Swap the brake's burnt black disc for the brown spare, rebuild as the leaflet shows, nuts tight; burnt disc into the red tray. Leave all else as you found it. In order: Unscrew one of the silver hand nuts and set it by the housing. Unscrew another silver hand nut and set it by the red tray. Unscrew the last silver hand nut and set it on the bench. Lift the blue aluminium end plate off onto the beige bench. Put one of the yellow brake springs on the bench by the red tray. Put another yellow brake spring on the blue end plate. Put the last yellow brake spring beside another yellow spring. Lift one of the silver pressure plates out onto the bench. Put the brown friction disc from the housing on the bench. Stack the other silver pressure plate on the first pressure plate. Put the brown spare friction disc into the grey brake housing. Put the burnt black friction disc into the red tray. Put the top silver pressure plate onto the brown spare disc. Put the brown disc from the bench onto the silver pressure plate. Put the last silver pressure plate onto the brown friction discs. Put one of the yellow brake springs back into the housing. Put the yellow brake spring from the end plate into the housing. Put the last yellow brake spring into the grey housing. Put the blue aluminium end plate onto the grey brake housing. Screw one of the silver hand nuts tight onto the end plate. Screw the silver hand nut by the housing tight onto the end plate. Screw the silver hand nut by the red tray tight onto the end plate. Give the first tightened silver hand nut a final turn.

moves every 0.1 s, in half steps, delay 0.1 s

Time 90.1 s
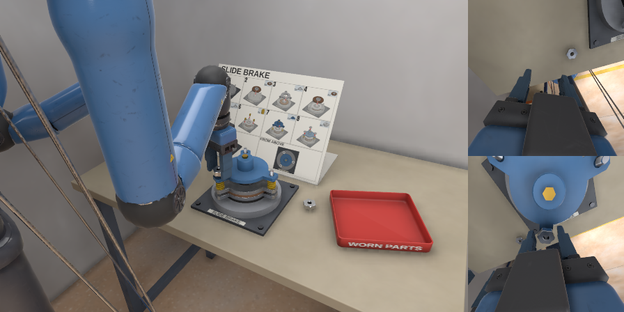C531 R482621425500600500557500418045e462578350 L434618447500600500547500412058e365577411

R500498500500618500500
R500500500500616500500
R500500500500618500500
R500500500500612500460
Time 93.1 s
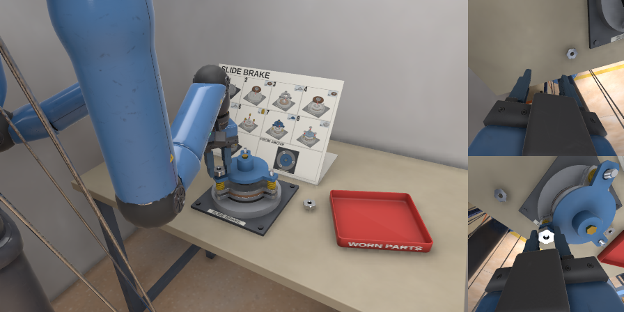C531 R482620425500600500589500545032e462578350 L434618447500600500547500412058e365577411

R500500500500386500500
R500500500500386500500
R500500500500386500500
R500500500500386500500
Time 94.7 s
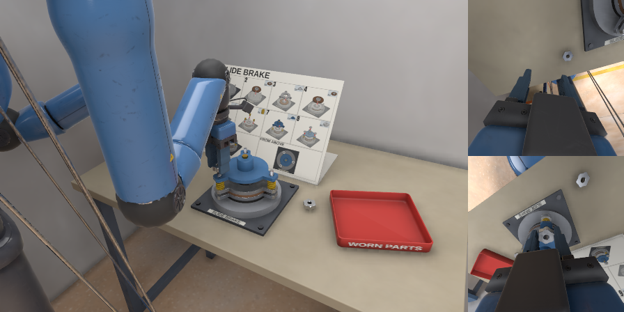C531 R482616425500600500436500577032e462578350 L439617446500600500547500412058e368578413

R546488458500534500500 L600480480
R563498438498540499500 L608478478
R576512425498544499500 L611478478
R583526417500546500500 L611482478
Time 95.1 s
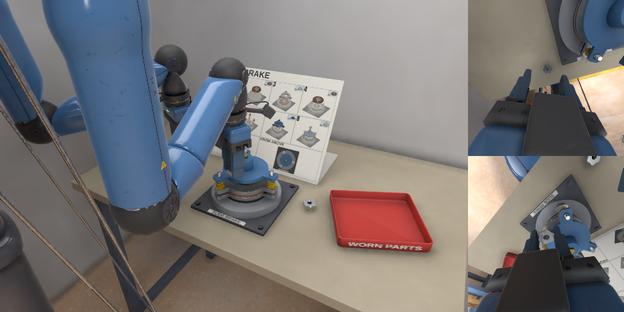C531 R494615414500600500459500591032e460578346 L462612442500600500547500412058e386578420

R586538417500548500500 L611486478
R586548417498548499500 L608490478
R587554415498546496500 L602496481
R587558415498546496500 L591502484
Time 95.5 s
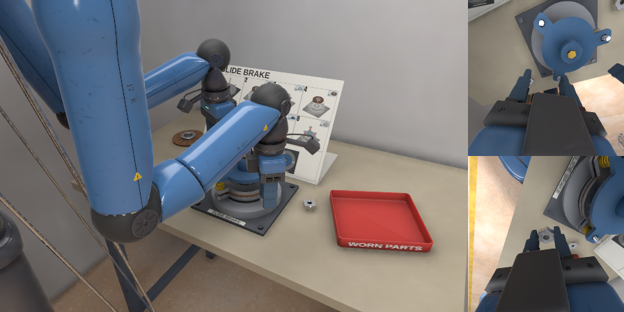C531 R512624396499600501494499600032e455578343 L486610437499600500547500412058e408573423

R587560415498548499500 L565510487
R586558417498548499500 L540518492
R580556422499544497500 L518528497
R569552432498542496500 L503536499
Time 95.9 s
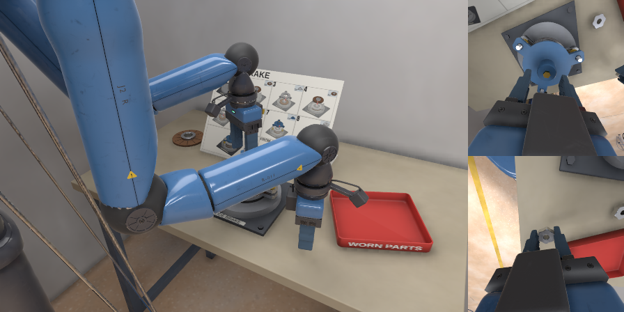C531 R531637378499600501529500596032e456578347 L499613434500600500547500412058e421568424

R551544449497536498500 L497536501
R532536468498528499500 L499532502
R517524485498516499500 L500524500
R507512497 L498514499
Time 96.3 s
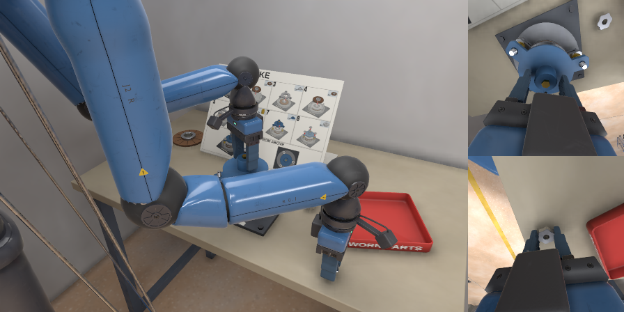C531 R540647368499600500552500586032e463578350 L499620434500600500547500412058e420568424

R502504501501502498500
hold
R498502499500500500500
hold
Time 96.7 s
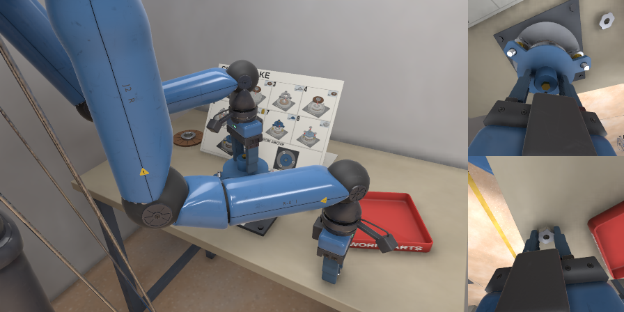C531 R541647368500600500553500585032e464578350 L499621434500600500547500412058e420568424

R500502500500500500513 L502500501500500500460
L502500501500500500460
L500498500500500500460
hold
L500500500500500500460
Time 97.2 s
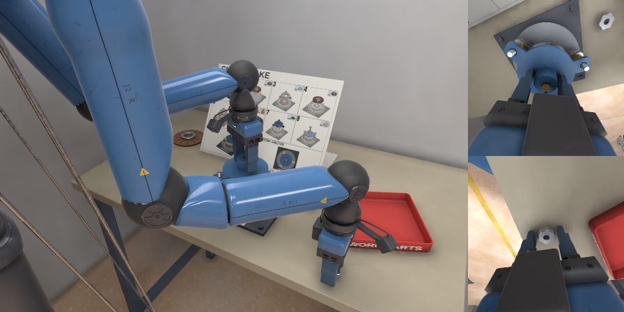C531 R541648368500600500553500585045e464578350 L499621434500600500547500412046e420568424

L500500500500500500490
R500496500 L500498500500500500490
R500480500 L500486500500500500490
R497462501500500500493 L500472500
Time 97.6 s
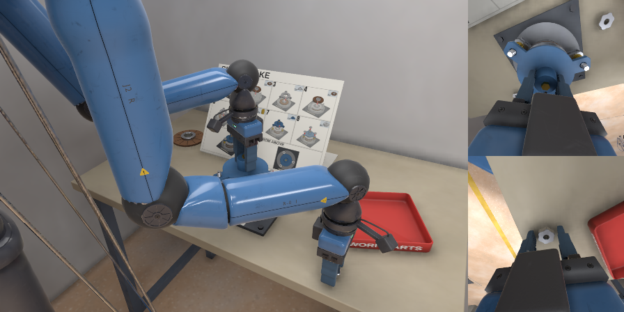C531 R541647368500600500553500585045e464578350 L499621434500600500547500412043e420568424

R486452510 L500460500
R473450523 L497456501
R454450542 L487460509
R438450560 L474470519
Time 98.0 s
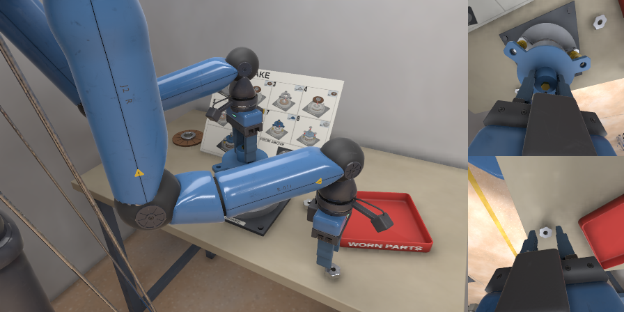C531 R537637372501600500553500585038e461578349 L499613435500600500547500412043e420568424

R423450574 L453482534
R416452582 L437488548
R412454584 L423498558
R412456584 L416506563
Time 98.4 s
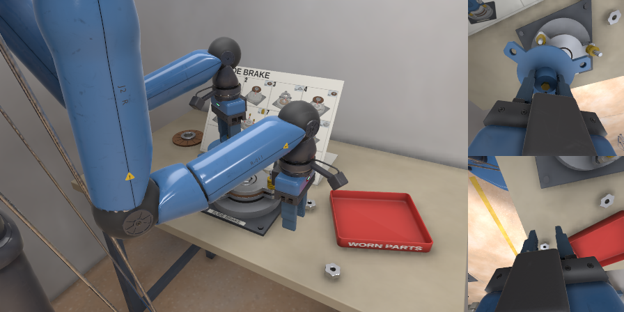C531 R520626388501600500553500585038e454578345 L487610443500600499547499412043e413571425

R413460585 L412516565
R413466585 L413524566
R413472585 L413532566
R414478583 L413538566
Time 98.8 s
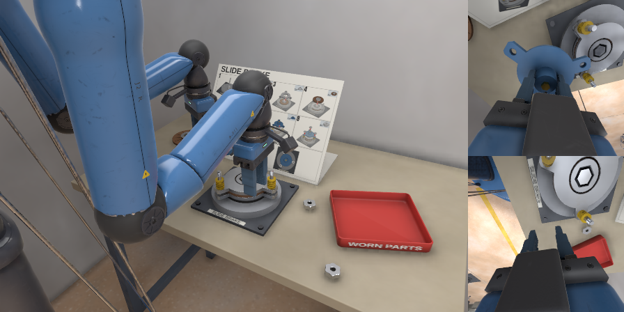C531 R501617407501600500553500585038e456578342 L468615458500600499547499412043e399576427

R420486578501500503500 L413542566
R430496570 L413544566
R449508551 L412548565
R468520532 L412548565
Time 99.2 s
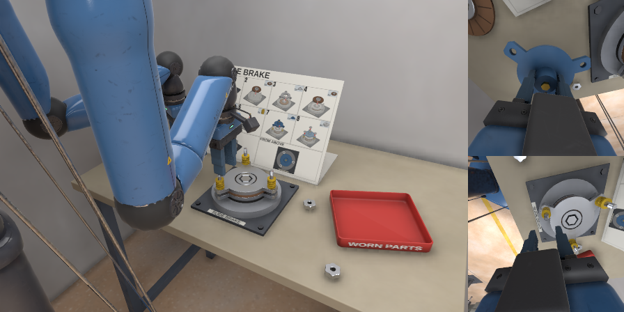C531 R485615423501600499553500585038e461578349 L449625473500600499547499412043e387578425

R484538514 L415546564
R495550504 L416546563
R500554500 L421544559
R500548500 L431540553
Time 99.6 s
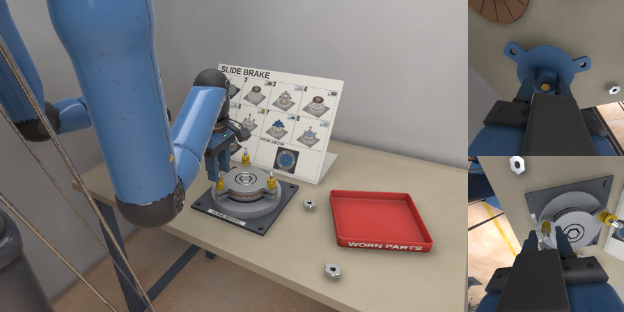C531 R482624426500600500553500585038e462578350 L430636487501600499547499412043e382578423

R498532499 L448532541
R500516500 L467526526
L485518512
L496508502
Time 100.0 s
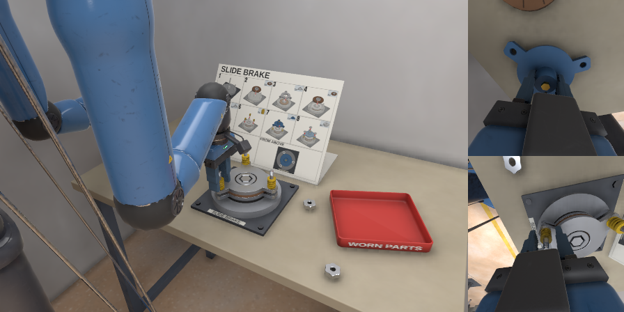C531 R482630426500600500553500585038e461578349 L420644494500600499547499412043e382578424

hold
hold
hold
hold
R498502499
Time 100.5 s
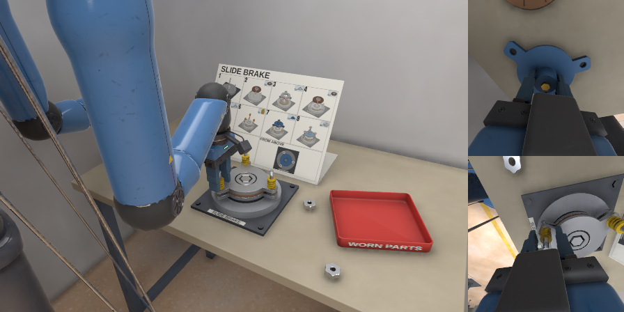C531 R482630426500600500553500585038e461578349 L420644494500600500547500412043e382578425

R499502497500500500462 L500502500500500500515
hold
hold
hold
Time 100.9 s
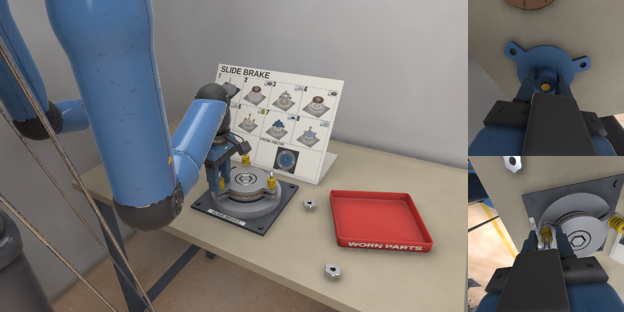C531 R482631425500600500553500585038e461578348 L420644494500600500547500412043e382578425

hold
R500500500 L500500500
R500498500 L500496500
R500486500 L500484500
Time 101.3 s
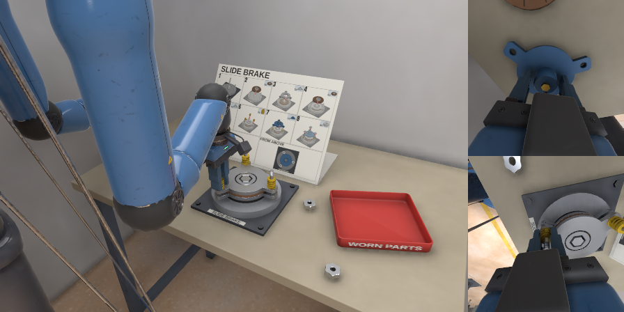C531 R482631425500600500553500585021e461578348 L420644494500600499547500412058e382578425

R500470500 L500470500500500500480
R498458499 L500460500
R498454499 L501454498
R500454500 L513454491
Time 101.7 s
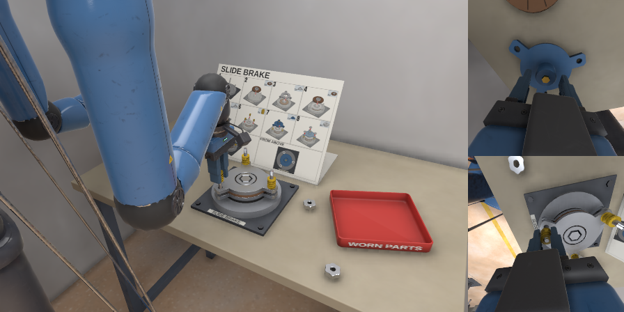C531 R482624425500600500553500585021e461578349 L420637495500600500547500412056e382578424

R503456499 L528458485
R514466490 L551460475
R529476480 L573460463
R553488465 L590462455500500500500
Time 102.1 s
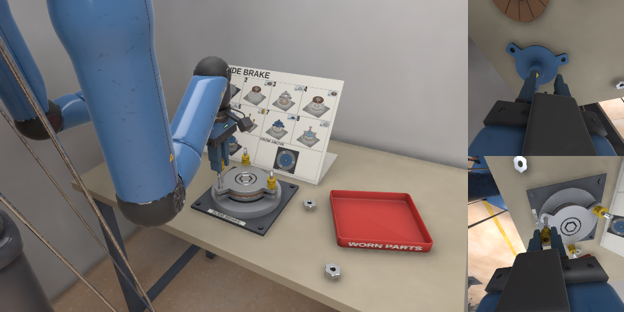C531 R484615424500600500553500585021e462578350 L428628490500600500547500412038e383578425

R577498449 L597464450
R593504438 L600466447
R601510434 L601468448
R605518431 L601472448
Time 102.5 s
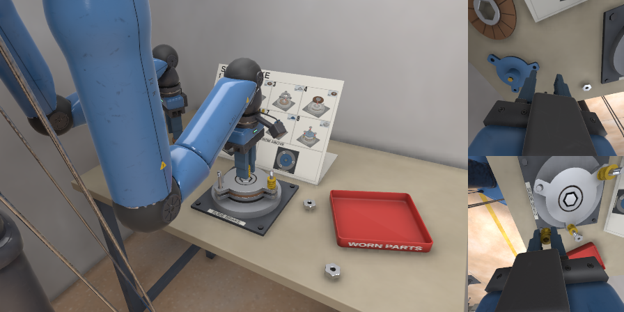C531 R501615412499600501553500585021e461578348 L450620479500600500547500412038e389577428

R605524431 L601476448
R605526431 L600480450
R605530431 L600482450
R606534432 L601486448
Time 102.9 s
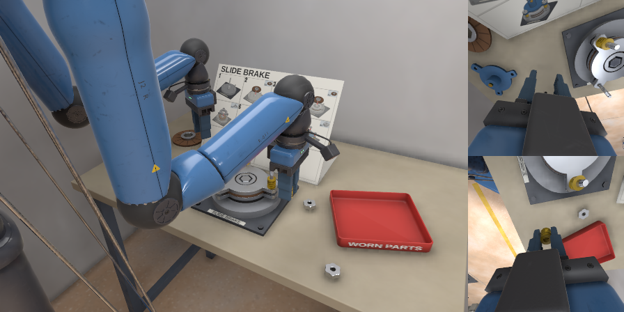C531 R524620397499600501553500585021e462578349 L472615468499600500547500412038e401575431

R608536431 L599492449
R606540430 L591500453
R605542431 L580506459
R605544431 L560516469
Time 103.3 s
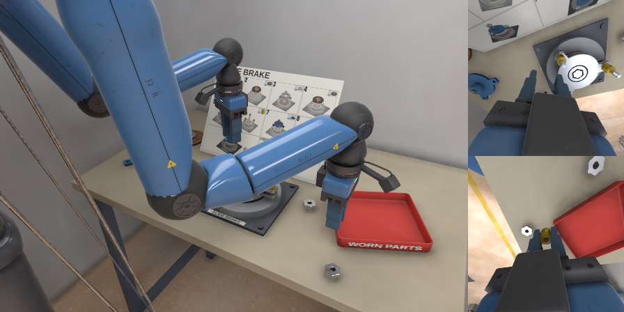C531 R547629382499600500553500585021e471578353 L493614457499600500547500412038e417569432

R605546431 L538526481
R597548436 L517540492
R585550445 L504550498
R563546460 L497552501
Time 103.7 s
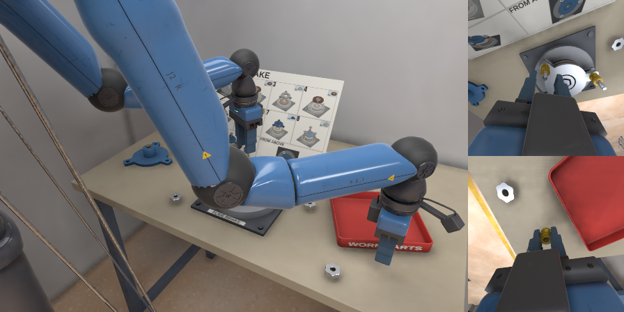C531 R569640368499600500553500585021e489574354 L500621453499600500547500412038e424565431

R539538475 L497548501
R519526488 L497532501
R506512499 L497514501
R499504502
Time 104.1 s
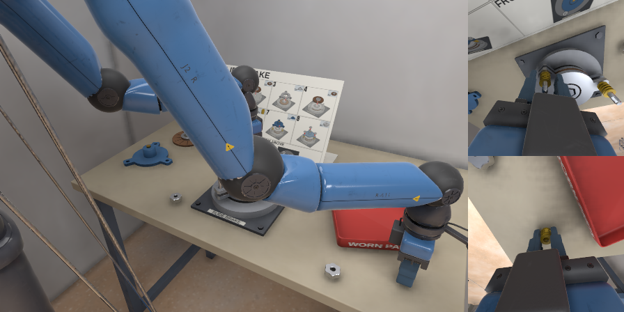C531 R576647363500600500553500585021e499570354 L500630453500600500547500412038e423566431

L500500500
hold
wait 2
L500500500
R500502500500500500517 L500500500500500500462
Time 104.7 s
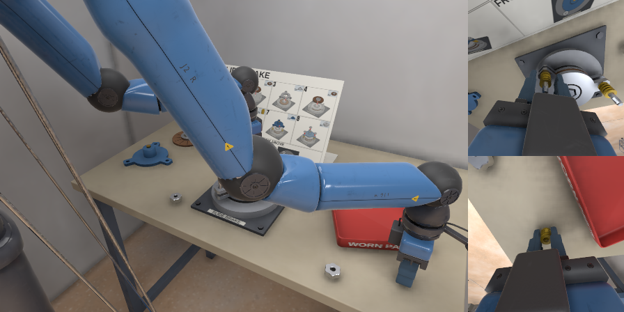C531 R576647363500600500553500585021e499570354 L500630453500600500547500412038e423566431

hold
hold
hold
hold
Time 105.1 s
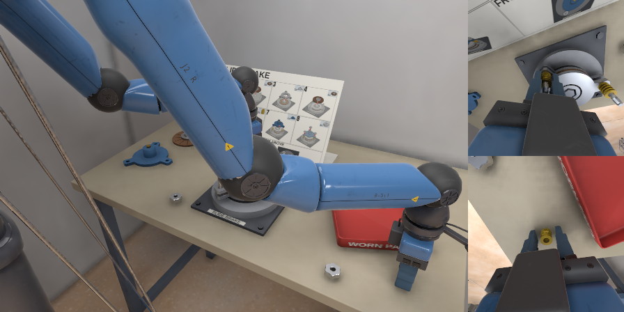C531 R576648363500600500553500585038e499570354 L500631453500600500547500412021e423566431

hold
R500492500 L498490499
R500484500 L498478499
R500474500 L500466500
R500466500 L500456500
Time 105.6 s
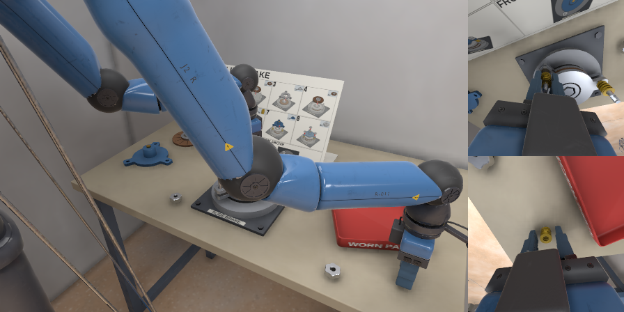C531 R576646363500600500553500585038e499570354 L500628453500600500547500412021e423566431

R494460506 L500452500
R480458516 L500452500
R463458536 L492458502
R443456556 L478470505
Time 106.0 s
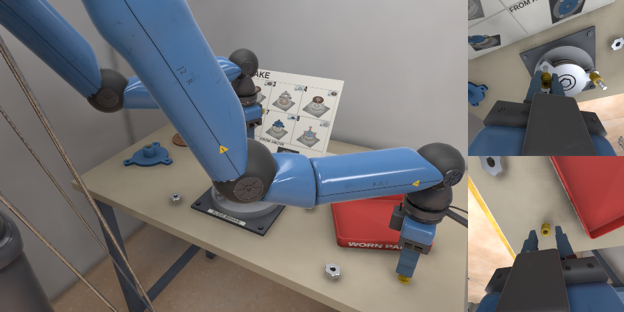C531 R575638365500600500553500585038e495572354 L500618453500600500547500412021e423566431

R426456572 L454482509
R414456583 L429492515
R409456589 L408508518
R409458589 L396522519
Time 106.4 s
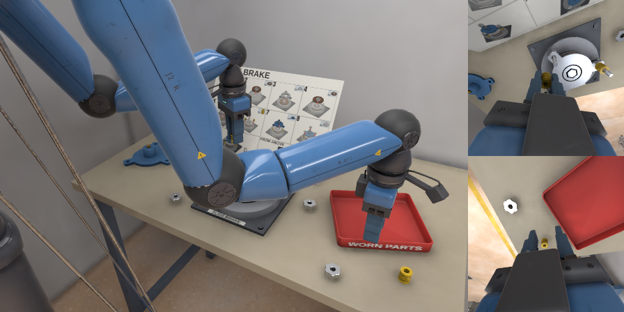C531 R560628380501600500553500585038e483576356 L490614455500600500547500412021e416570430

R409462589 L390534521
R410466590 L392544522
R410472590 L392552522
R410476590 L392556522
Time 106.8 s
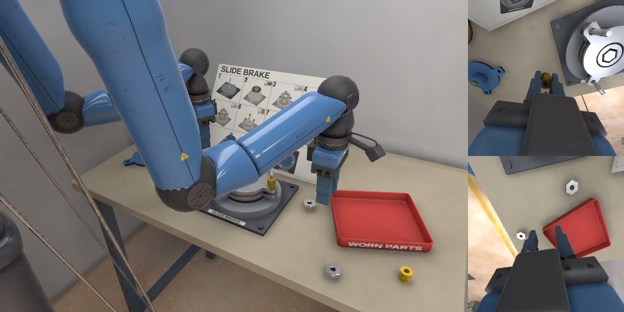C531 R540619399501600499553500585038e474577357 L467621460500600500547499412021e396576426

R413484585 L392558522
R420492578 L390558521
R436502564 L395558521
R458514544 L404554517
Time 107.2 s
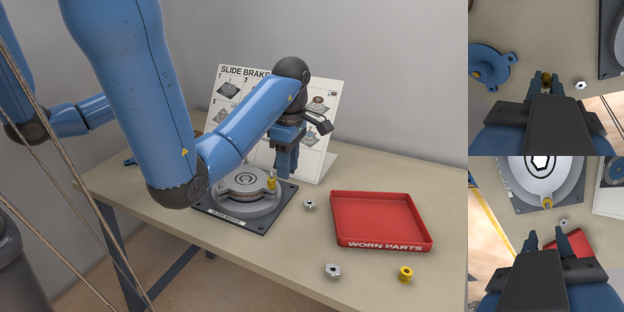C531 R521615417501600499553500585038e470577359 L443634465500600499547499412021e378578418

R477530526 L423548513
R491544511 L449542510
R499552502 L472530506
R501554498 L489518503
